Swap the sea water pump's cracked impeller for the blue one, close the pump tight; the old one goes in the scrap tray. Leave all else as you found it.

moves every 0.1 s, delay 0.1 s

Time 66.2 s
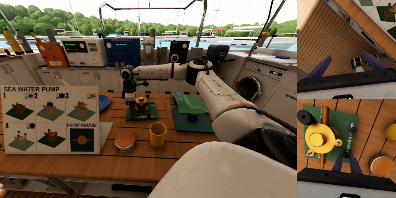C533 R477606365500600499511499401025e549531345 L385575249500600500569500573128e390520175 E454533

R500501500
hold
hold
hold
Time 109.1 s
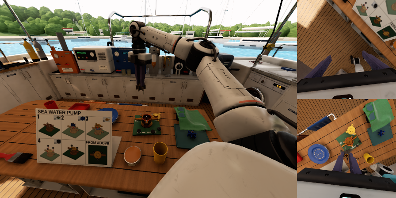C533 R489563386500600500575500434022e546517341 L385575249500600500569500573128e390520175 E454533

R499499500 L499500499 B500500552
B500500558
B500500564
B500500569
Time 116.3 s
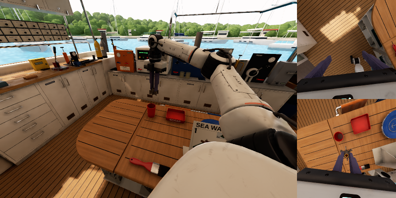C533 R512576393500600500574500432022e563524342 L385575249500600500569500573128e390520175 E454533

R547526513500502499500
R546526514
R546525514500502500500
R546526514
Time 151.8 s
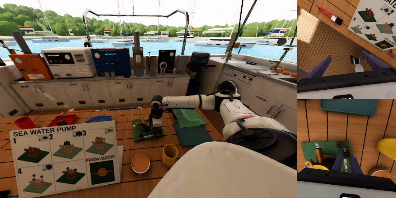C533 R513643359500600500504500400025e582560335 L385575249500600500569500573128e390519175 E454533

hold
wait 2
R500493500500499500500
R500485500500494500500
R500478500500478500500
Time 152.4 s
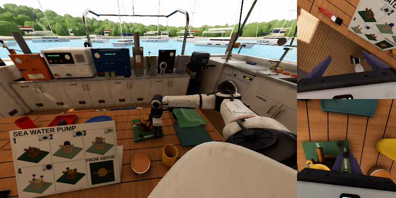C533 R513640359500600501508501400025e583559335 L385575249500600500569500573128e390519175 E454533

R500475500499462500500
R500474500499454500500
R500475500500452500500
R500474500500451500500
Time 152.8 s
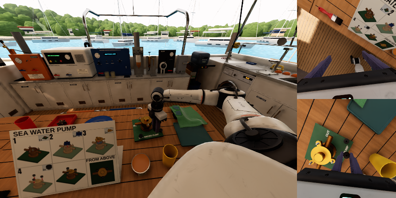C533 R513630359499600500560500420025e584556335 L385575249500600500569500573128e390519175 E454533

R499474500500451499500
R496476503500451499500
R491479505500451500500
R485486509500451500500e484501508
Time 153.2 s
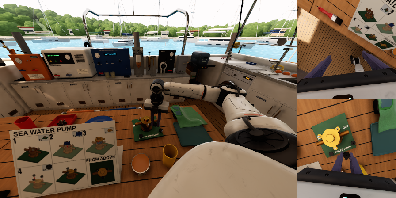C533 R511619360500600500598500482025e583554336 L385575249500600500569500573128e390519175 E454533

R480493512500452500500
R478499512500456500500
R480505511501463500500
R487508508501478500500
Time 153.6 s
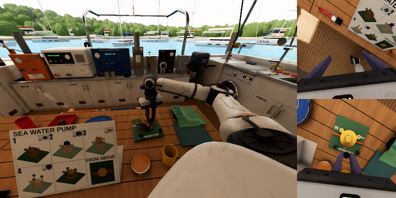C533 R503617365500600499587500549025e575555339 L385575249500600500569500573128e390519175 E454533

R494510504
R498509502
R500506501
R500502500
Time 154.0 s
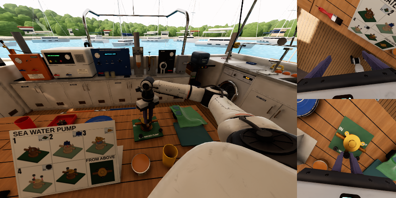C533 R500621367500600500581500559025e571558340 L385575249500600500569500573128e390519175 E454533

hold
hold
R499501499
R499502499500499500500
R500504499
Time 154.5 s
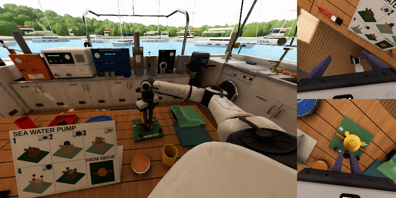C533 R500621366500600500581500559025e571558340 L385575249500600500569500573128e390519175 E454533

R500504500
R500505500
R500505500
hold
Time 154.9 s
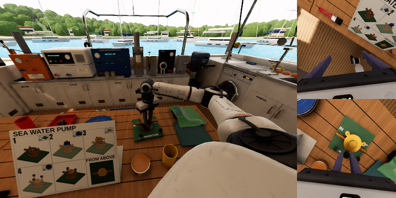C533 R500623366500600500580500560025e571558340 L385575249500600500569500573128e390519175 E454533

hold
hold
R500502500
R500504500
R500505500
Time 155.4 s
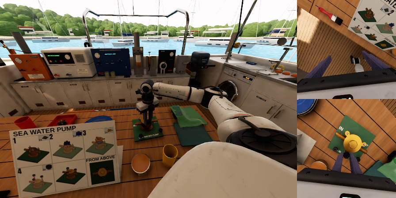C533 R500624366500600500580500560025e571559340 L385575249500600500569500573128e390519175 E454533

R500503500500504500500
R500502500500523500500
R500502500500544500500
R500502500500554500500
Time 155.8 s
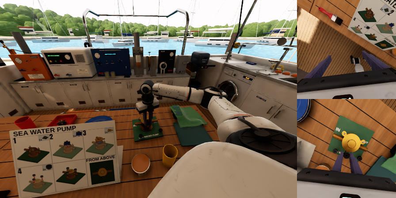C532 R500625366500600500596500530025e570559340 L385575249500600500569500573128e390519175 E454533

R500502500500555500500
R500502500500555500500
R500502500500556500500
R501502500500556500500
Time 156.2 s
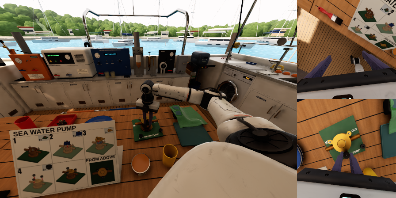C533 R500625366500600500591500458025e570560340 L385575249500600500569500573128e390519175 E454533

R501502500500555500500
R501502500500555500500
R501502500500556500500
R501502499500556500500
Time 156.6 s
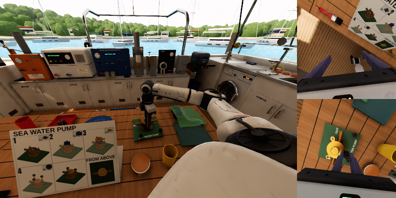C533 R500625366500600500530500405025e570561340 L385575249500600500569500573128e390519175 E454533

R501502499500556500500
R501502499500555500500
R501502499500555500500
R501502499500556500500
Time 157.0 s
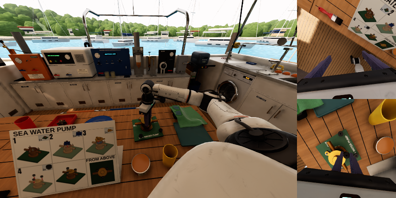C533 R500625366500600500450500414025e570563339 L385575249500600500569500573128e390519175 E454533

R501502499500556500500
R501502499500555500500e500500500
R501502499500555500500
R500502499500555500500
